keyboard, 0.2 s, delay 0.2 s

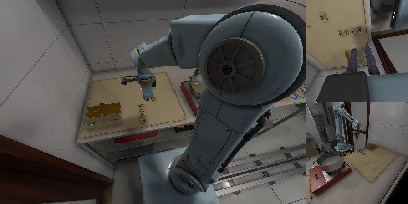R -31 405 380, 1 100 2, 20 2 -98, 18. Base. Head -12 51. Camera 648, 0 77 64, 100 0 0

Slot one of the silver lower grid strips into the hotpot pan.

> a45 s9
